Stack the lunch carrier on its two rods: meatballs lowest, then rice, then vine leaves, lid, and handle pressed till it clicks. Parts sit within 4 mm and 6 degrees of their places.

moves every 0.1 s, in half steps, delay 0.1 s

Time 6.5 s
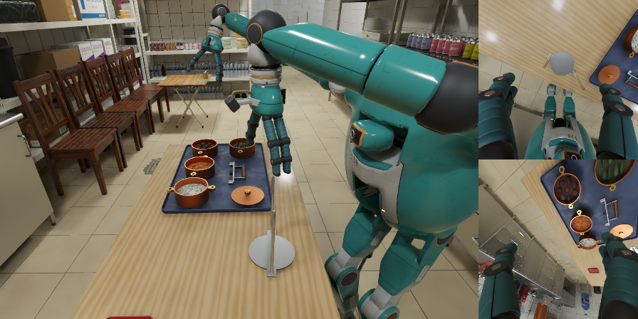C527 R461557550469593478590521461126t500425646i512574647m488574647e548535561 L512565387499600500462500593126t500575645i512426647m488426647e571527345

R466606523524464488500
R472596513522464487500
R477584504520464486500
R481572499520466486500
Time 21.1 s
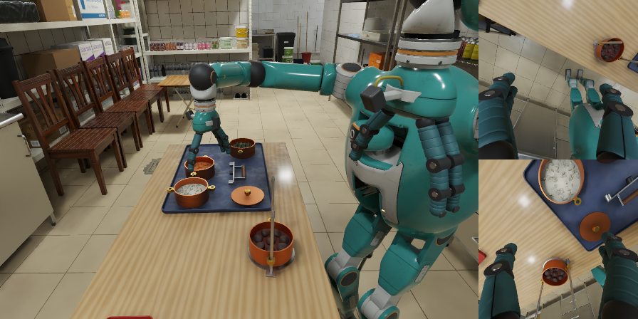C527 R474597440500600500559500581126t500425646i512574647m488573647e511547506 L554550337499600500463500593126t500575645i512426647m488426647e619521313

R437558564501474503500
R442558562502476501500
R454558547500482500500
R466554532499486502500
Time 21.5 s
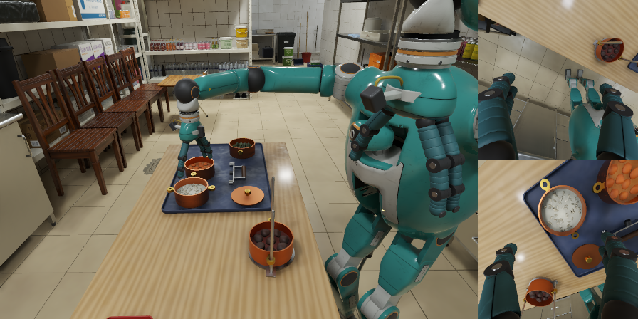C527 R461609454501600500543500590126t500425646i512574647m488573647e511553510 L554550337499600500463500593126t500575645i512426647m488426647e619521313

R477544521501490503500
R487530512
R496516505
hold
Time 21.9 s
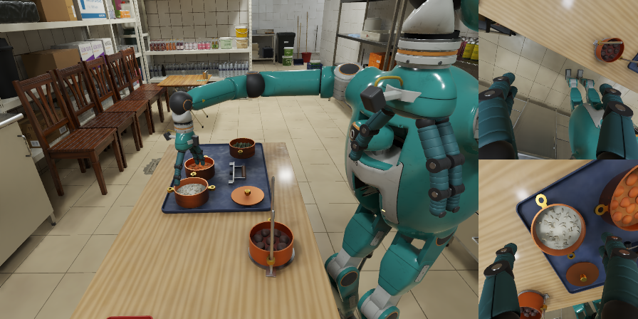C527 R455619459500600500536500593126t500425646i512574647m488573647e511557510 L554550337499600500463500593126t500575645i512426647m488426647e619521313

hold
hold
hold
R498514499500498500500
R498528499500496500500
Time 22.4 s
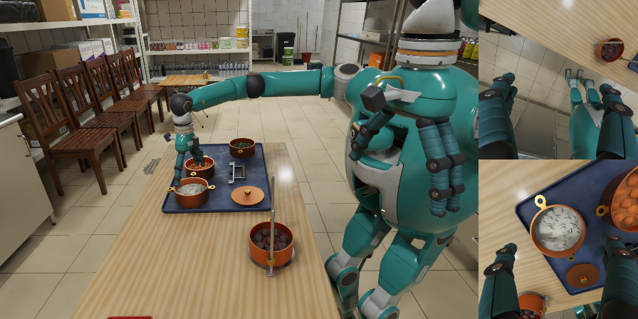C527 R455620459500600500536500593126t500425646i512574647m488573647e511557510 L554550337499600500463500593126t500575645i512426647m488426647e619521313

R499542497
R498546499
R499546502
R500540500
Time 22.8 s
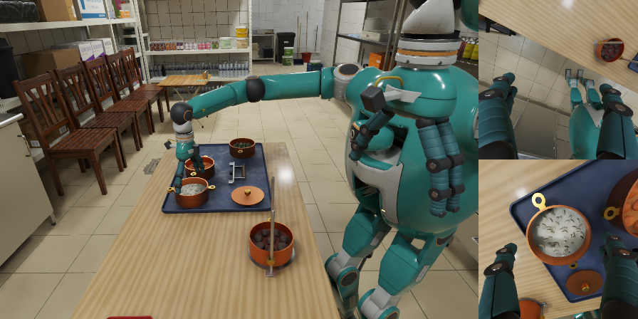C527 R455628459500600500534500594126t500425646i512574647m488573647e511561508 L554550337499600500463500593126t500575645i512426647m488426647e619521313

R501532498
R498522499
R500512500
hold
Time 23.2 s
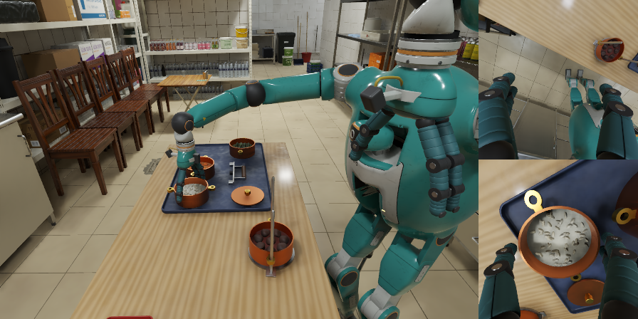C527 R455635459500600500534500594126t500425646i512574647m488573647e511565507 L554550337499600500463500593126t500575645i512426647m488426647e619521313

R500500500
hold
Rt500504500i500496500m500496500
R500502500t500512500i500488500m500488500
Ri500489499
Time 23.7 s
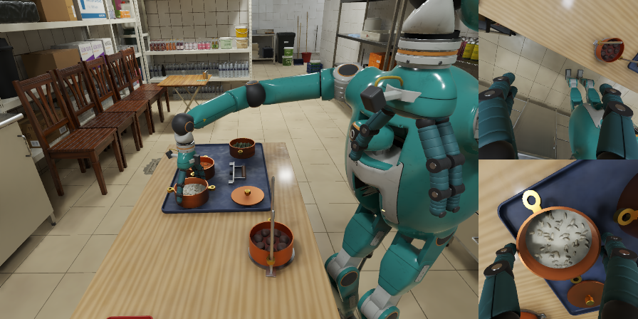C527 R455635459500600500534500594126t500426646i512573647m488572647e511565507 L554550337499600500463500593126t500575645i512426647m488426647e619521313

Rt500506500i500500499m500501500
Rt500503502i500500501m500498502
Rt500513505i500492504m500490504
Rt500522505i500484505m500481504
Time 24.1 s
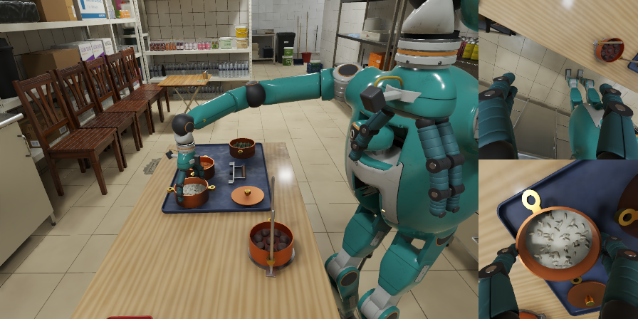C527 R455636459500600500534500594117t500433646i512567647m488568647e511565507 L554550337499600500463500593126t500575645i512426647m488426647e619521313

Rm500483503
Rt500523502i500483502m500481502
R500494500
R500482500i500484502
R500462500
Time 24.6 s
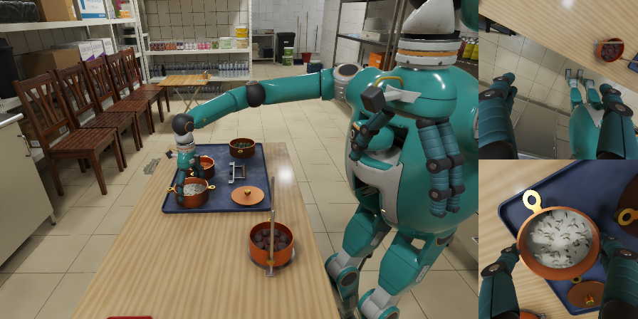C527 R455635459500600500534500594113t500435647i512565648m488565648e511565508 L554550337499600500463500593126t500575645i512426647m488426647e619521313

R500446500
R501424498500498500500
R504410495
R512404485500492500500
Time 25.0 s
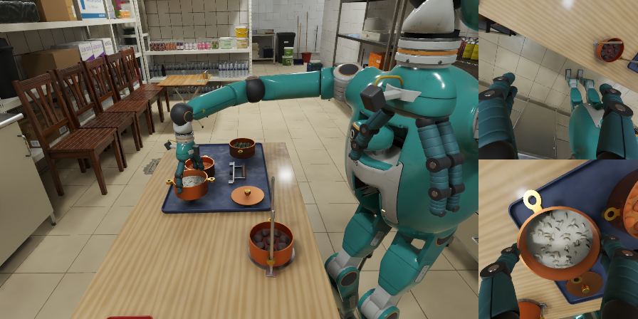C527 R455625459500600500534500594113t500436647i512565648m488566647e511560509 L554550337499600500463500593126t500575645i512426647m488426647e619521313

R521410472501484498500
R533416453501474498500
R545426438500466500500
R550432431500462500500
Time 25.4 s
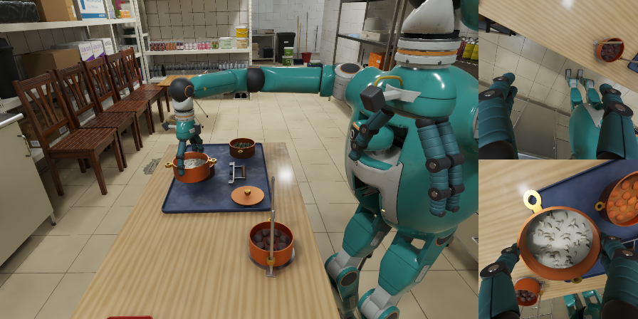C527 R459605453500600500523500597113t500436647i512565648m488566647e511551508 L554550337499600500463500593126t500575645i512426647m488426647e619521313

R550434429500460500500
R550434429498460499500
R550434431499462497500
R550442429501462498500
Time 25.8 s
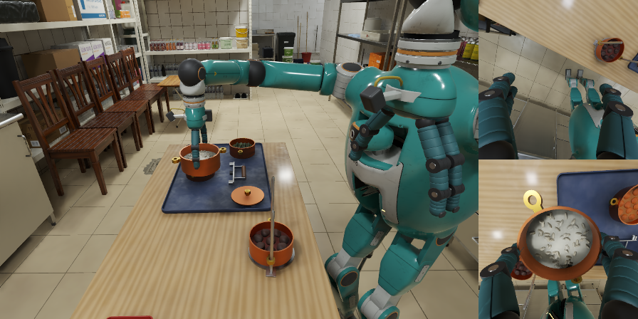C527 R470591438499600500493500600113t500436647i512565648m488566647e510545501 L554550337499600500463500593126t500575645i512426647m488426647e619521313

R548452429500462500500
R548466430500462500500
R549476433500462500500
R550488431500462500500
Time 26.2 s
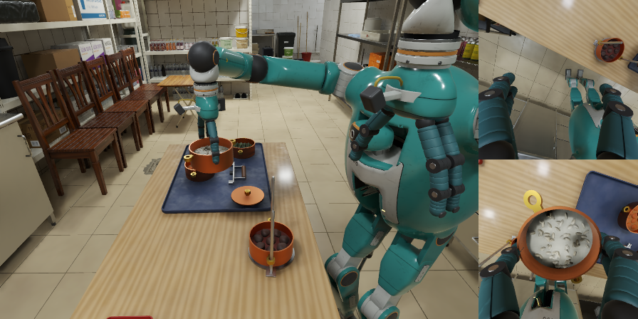C527 R481581423500600500465500594113t500436647i512565648m488566647e511540490 L554550337499600500463500593126t500575645i512426647m488426647e619521313

R548494430500460500500
R548498430500460500500
R550498431498462499500t500521502m500480503
R550498431498462499500
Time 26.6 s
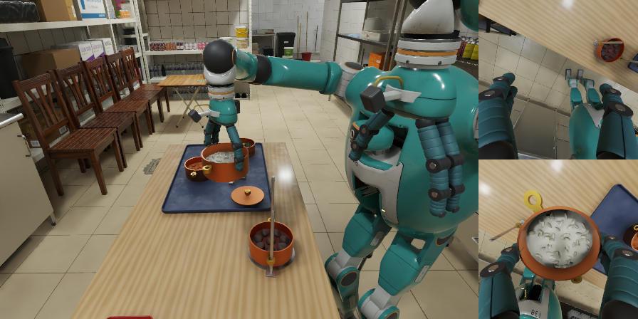C527 R492580408500600500439500579113t500436647i512565648m488566647e513539478 L554550337499600500463500593126t500575645i512426647m488426647e619521313

R548498430500462500500
R548498430499462502500
R547498432499464502500
R541498443500468500500
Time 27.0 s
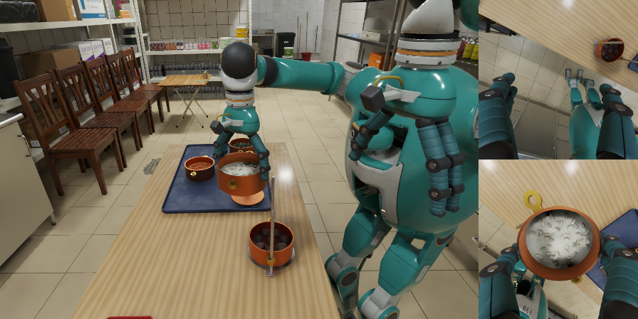C527 R503580393500600500418500558113t500436647i512565648m488566647e517538465 L554550337499600500463500593126t500575645i512426647m488426647e619521313

R536498451498472499500
R526498465498480499500
R517496477500486500500
R508496490
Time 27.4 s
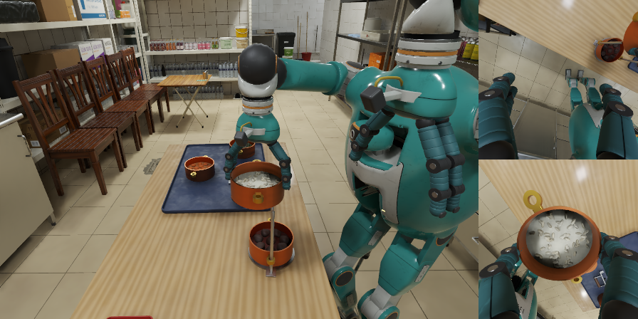C527 R510580382501600499408501540113t500436647i512565648m488566647e522537456 L554550337499600500463500593126t500575645i512426647m488426647e619521313

hold
hold
B499501499
R500498500 B491504490
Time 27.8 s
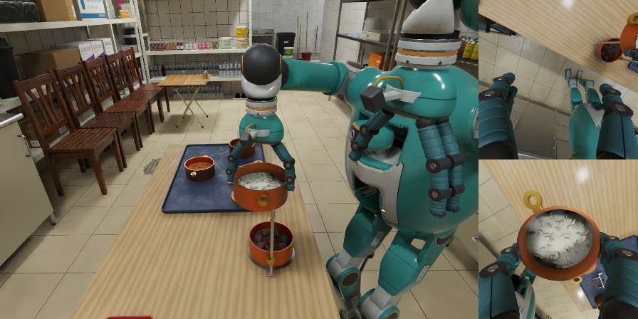C527 R511580381500600500407501537113t500436647i512565648m488566647e522537454 L554550337499600500463500593126t500575645i512426647m488426647e619521313

B478510474
B466516460
B462517457
B469514464
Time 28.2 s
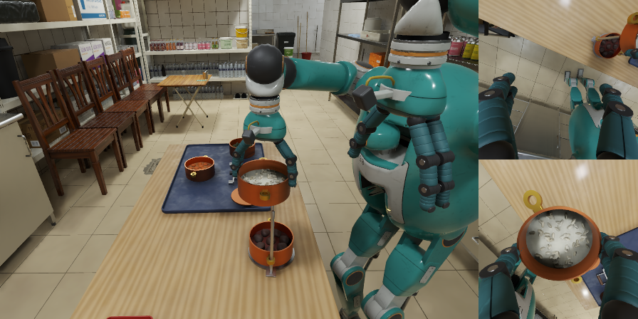C527 R515581389501600500410501544113t500436647i512565648m488566647e532537460 L555550341500600500469500595126t500575645i512426647m488426647e619521314

B483507480
hold
hold
hold
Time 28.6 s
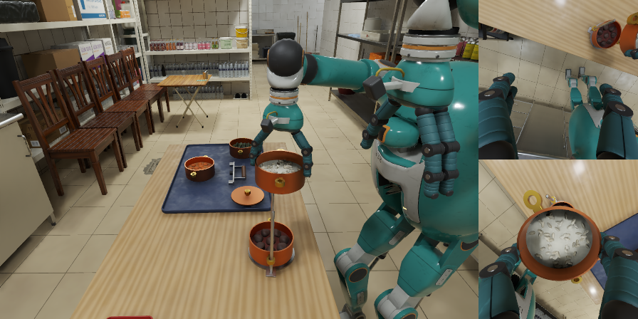C527 R523580396500600499413500550113t500436647i512565648m488566647e544537467 L559550346499600500476500597126t500575645i512426647m488426647e620521314

hold
hold
hold
hold
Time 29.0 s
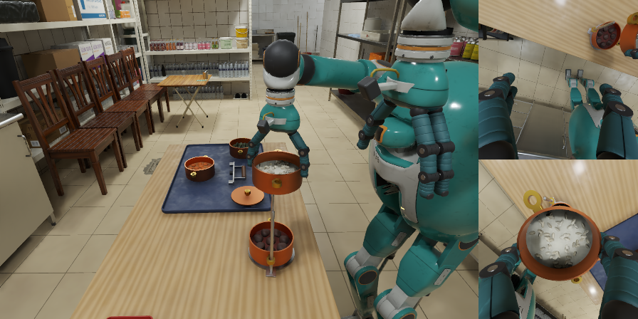C527 R522580396500600499413501549113t500436647i512565648m488566647e543537466 L558550346499600500476500597126t500575645i512426647m488426647e619521314

hold
hold
R498512499
R494530498500498500500t500520502m500479503
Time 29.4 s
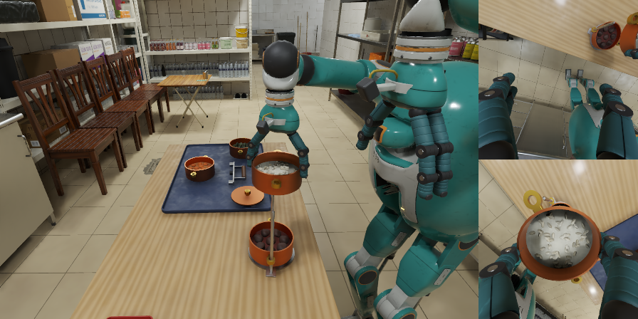C527 R522580396501600500413501550113t500436647i512565648m488566647e543537466 L558550346499600500476500597126t500575645i512426647m488426647e619521314

R491544496
R491546495500498500500
R496546499500498500500
R500540500
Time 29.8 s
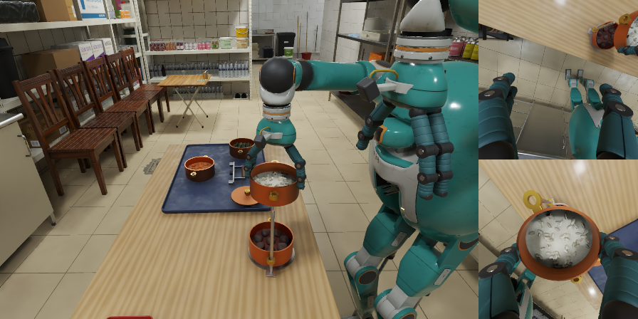C527 R520589395501600500413501548113t500435647i512565648m488565647e542542466 L558550346499600500476500597126t500575645i512426647m488426647e619521314

R500530500
R500522500
R500518500
R500518500
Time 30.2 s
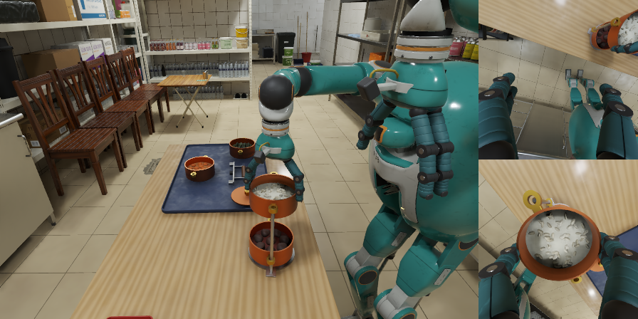C527 R520596395501600499412501548113t500435646i512565648m488565647e542546467 L558550346499600500476500597126t500575645i512426647m488426647e619521314

R500528500
R500542500
R500560500
R500568500
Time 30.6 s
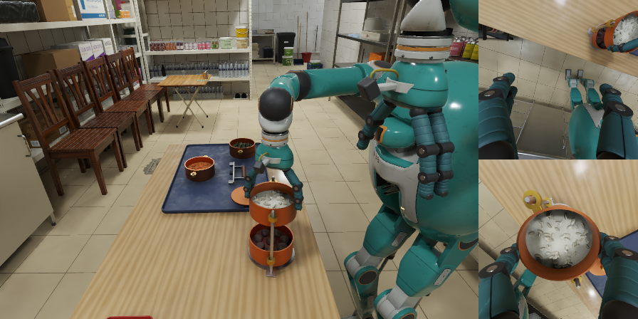C527 R520604395501600499412501548113t500435646i512565648m488565647e541550467 L558550346499600500476500597126t500575645i512426647m488426647e619521314

R500564500
R500552500
R499538502
R502524501
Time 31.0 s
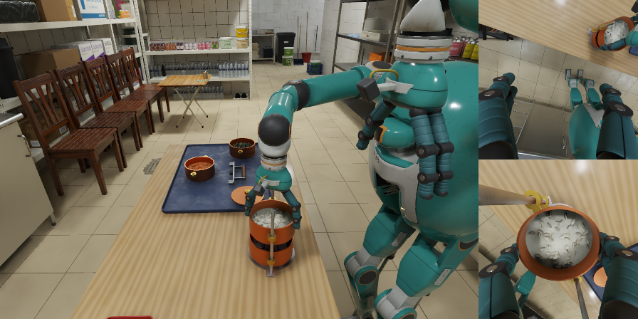C527 R520618395501600499412501548113t500435646i512565648m488565647e541558468 L558550346499600500476500597126t500575645i512426647m488426647e619521314

R500514500
R500512500
R500506500502500501500
hold
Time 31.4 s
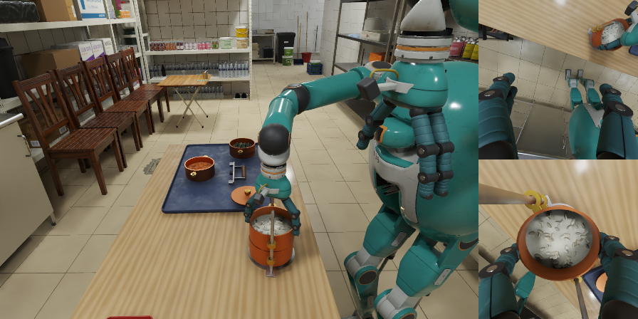C527 R520622395501600499412501548113t500435646i512565648m488565647e541560468 L558550346499600500476500597126t500575645i512426647m488426647e619521314

R500500500500500500500
hold
R500502500t500516503i500489502m500484503 L500500500
Rt500505501i500496501m500495501
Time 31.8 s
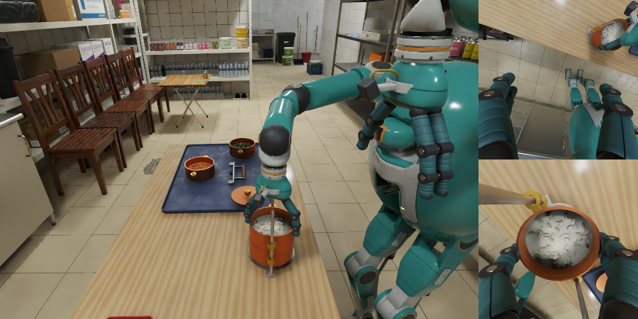C527 R521622395501600499412501548113t500435646i512565648m488566647e542560467 L558550346499600500476500597126t500575645i512426647m488426647e619521314

Rt500499500i500501500m500501500
R500500500t500498500i500502500m500502500
R500498500t500497500i500503500m500503500
R500484500t500496501i500504501m500504501
R500464500t500493500i500505500m500505500
R500440500
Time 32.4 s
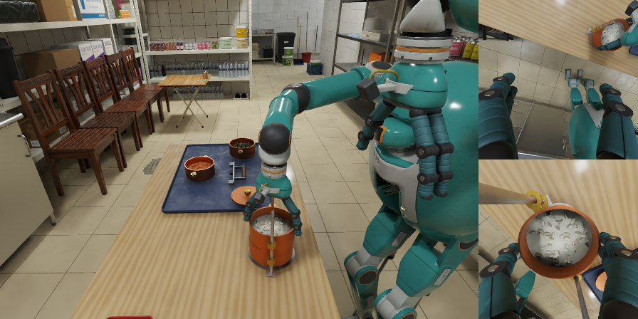C527 R521620395501600500412501548124t500430646i512570648m488571647e541559467 L558550346499600500476500597126t500575645i512426647m488426647e619521314

R502424501t500497499i500502499
R503408499
R500398500i500501499
R500400506m500501500
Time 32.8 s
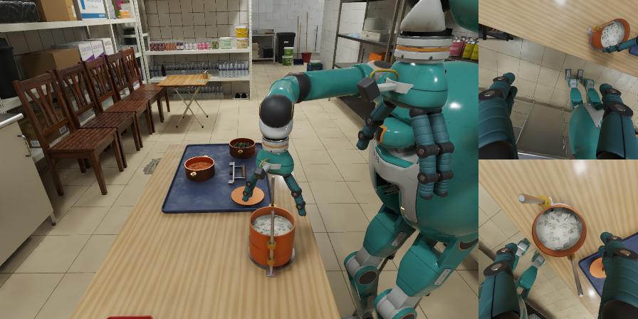C527 R521603395500600499412501548126t500426646i512573647m488573647e541551467 L558550346499600500476500597126t500575645i512426647m488426647e619521314

R501414515
R498440540i500501500
R492466566
R488490588
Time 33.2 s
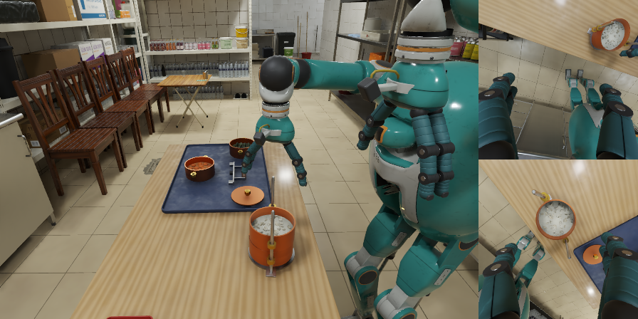C527 R520587401500600500412500548126t500426646i512574647m488574647e541541471 L558550346499600500476500597126t500575645i512426647m488426647e619521314

R490502601
R489506607
R489506609
R489508609e503494606
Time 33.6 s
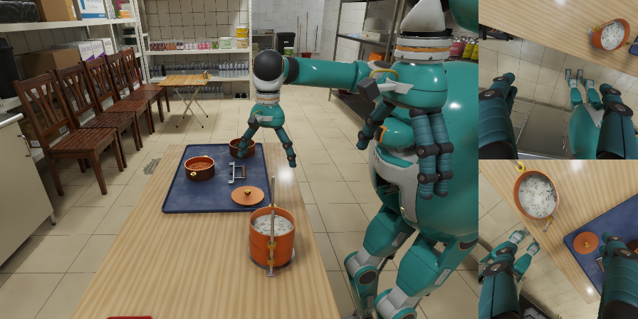C527 R517586423500600499412500548126t500426646i512574647m488574647e536542492 L558550346499600500476500597126t500575645i512426647m488426647e619521314

R489512607e510492602
R487514606
R487518606
R487520606
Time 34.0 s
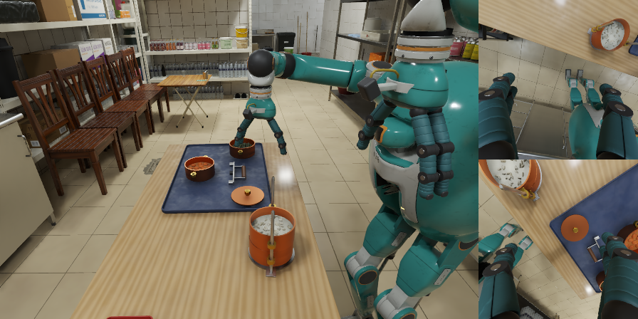C527 R514589447500600499412500548126t500426646i512574647m488574647e538542515 L558550346499600500476500597126t500575645i512426647m488426647e619521314

R488520605
R490522605
R490524605
R488524605500502500500
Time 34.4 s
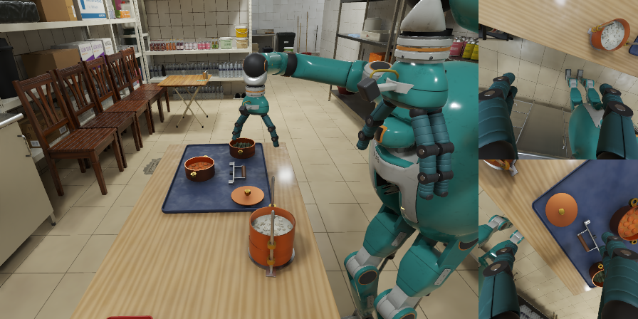C527 R511594470500600500412500548126t500426646i512574647m488574647e545544534 L558550346499600500476500597126t500575645i512426647m488426647e619521314

R488524605
R487524606
R487522606
R488522605
